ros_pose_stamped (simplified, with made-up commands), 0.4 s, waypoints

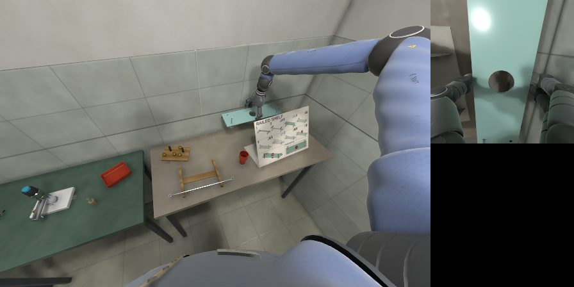R 953 -397 172, 20 3 -98, 96 20 20, 107, tips 0 -67 177, 15 63 178, -15 63 178. Base. Camera 138 -18 789, 67 -9 -74, -14 -99 0
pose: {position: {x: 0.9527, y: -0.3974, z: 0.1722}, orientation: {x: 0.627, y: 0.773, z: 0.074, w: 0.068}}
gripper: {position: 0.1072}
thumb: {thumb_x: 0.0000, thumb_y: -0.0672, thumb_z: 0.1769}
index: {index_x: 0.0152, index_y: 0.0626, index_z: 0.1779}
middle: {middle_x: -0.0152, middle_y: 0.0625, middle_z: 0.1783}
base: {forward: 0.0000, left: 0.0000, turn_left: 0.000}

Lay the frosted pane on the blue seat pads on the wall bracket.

pose: {position: {x: 0.9529, y: -0.3971, z: 0.1675}, orientation: {x: 0.627, y: 0.773, z: 0.076, w: 0.065}}
gripper: {position: 0.0918}
thumb: {thumb_x: 0.0000, thumb_y: -0.0517, thumb_z: 0.1768}
index: {index_x: 0.0152, index_y: 0.0522, index_z: 0.1779}
middle: {middle_x: -0.0152, middle_y: 0.0521, middle_z: 0.1783}
base: {forward: 0.0000, left: 0.0001, turn_left: 0.001}
